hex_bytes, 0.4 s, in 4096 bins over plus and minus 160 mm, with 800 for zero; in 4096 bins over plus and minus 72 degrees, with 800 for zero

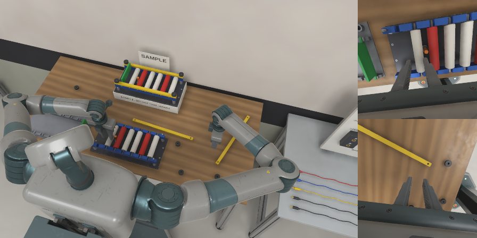R 194 1299 650, 0 100 0, -28 0 -96, 30. L -349 1344 707, 0 100 0, 96 1 -28, 33. Base. Camera 2235, 1 86 52, 100 -1 0

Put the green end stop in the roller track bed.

7FD8007FF800800800C4285239773D7FC7FA7F8C62800800800
